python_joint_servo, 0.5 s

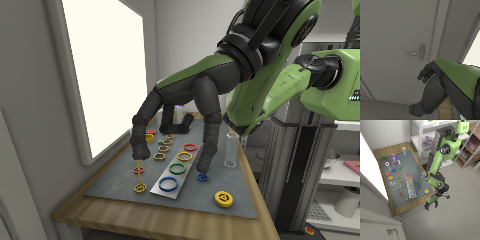R joints 51 50 85 -109 83, 537 -605 307, 47 -15 -87, -27 -96 2, 63, tips 15 8 124, 24 86 125, 6 86 125, -10 40 66. Torso joints 662. Base. Camera 712 -584 412, -95 -5 -32, -6 100 0
arm.servo_j([0.897, 0.870, 1.478, -1.894, 1.448])
arm.gripper.move(0.063)
arm.move_thumb(0.015, 0.008, 0.124)
arm.move_index(0.024, 0.086, 0.125)
arm.move_middle(0.006, 0.086, 0.125)
arm.move_ring(-0.010, 0.040, 0.066)
torso.move(0.662)
base.move(0.000, 0.000, 0.000)

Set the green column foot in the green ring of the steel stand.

arm.servo_j([0.896, 0.873, 1.479, -1.895, 1.447])
arm.gripper.move(0.064)
arm.move_thumb(0.015, 0.007, 0.124)
arm.move_index(0.023, 0.086, 0.125)
arm.move_ring(-0.010, 0.040, 0.067)
base.move(0.001, 0.000, -0.205)
